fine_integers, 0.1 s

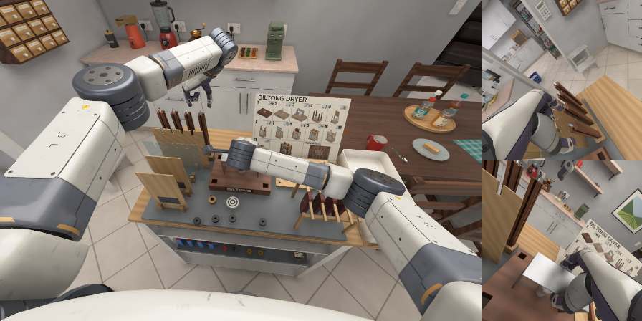R 588 57 162, 18 2 -98, 98 -3 18, 39, tips 15 19 124, 24 75 126, 6 70 125, -10 41 58, -22 41 52. L 704 226 317, -1 0 -100, 0 -100 0, 38, tips 15 -10 125, 15 -83 126, 6 -43 74, -10 -40 66, -22 -39 60. Base. Head 6 50. Camera 127 8 692, 64 7 -76, 11 -99 0
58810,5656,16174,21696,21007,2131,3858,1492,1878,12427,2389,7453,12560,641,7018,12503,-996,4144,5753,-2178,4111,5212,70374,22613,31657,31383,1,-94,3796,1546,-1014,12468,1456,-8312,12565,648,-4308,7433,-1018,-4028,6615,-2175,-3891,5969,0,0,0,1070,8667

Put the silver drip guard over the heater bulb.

58830,5594,16154,21882,21175,1805,2277,1630,2465,12351,2284,6992,12448,591,6967,12491,-1004,4157,5743,-2107,4027,5281,70327,22629,31661,31384,1,-89,3808,1631,-958,12474,1460,-8368,12564,649,-4309,7444,-1025,-4009,6561,-2149,-3882,5965,0,2,1,1077,8666
